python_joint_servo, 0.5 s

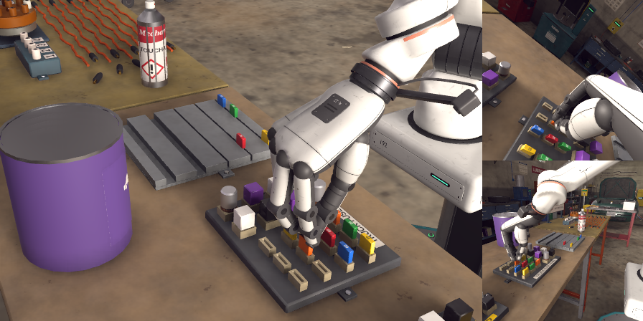R joints -30 7 115 -52 33 54, 601 244 50, 6 -1 -100, 100 0 6, 0, tips 21 61 176, 33 72 178, 8 71 175, -14 58 81, -31 59 74. Torso joints 371. Base. Camera 1001 733 532, -43 -74 -52, -87 50 2
arm.servo_j([-0.521, 0.122, 2.005, -0.903, 0.583, 0.950])
arm.gripper.move(0.000)
arm.move_thumb(0.021, 0.061, 0.176)
arm.move_index(0.033, 0.072, 0.178)
arm.move_middle(0.008, 0.071, 0.175)
arm.move_ring(-0.014, 0.058, 0.081)
arm.move_little(-0.031, 0.059, 0.074)
torso.move(0.371)
base.move(0.000, 0.000, 0.000)

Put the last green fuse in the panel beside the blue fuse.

arm.servo_j([-0.351, -0.077, 2.163, -0.724, 0.528, 0.693])
arm.gripper.move(0.016)
arm.move_thumb(0.022, 0.048, 0.177)
arm.move_index(0.034, 0.085, 0.179)
arm.move_middle(0.009, 0.085, 0.178)
arm.move_ring(-0.014, 0.057, 0.093)
arm.move_little(-0.029, 0.055, 0.084)
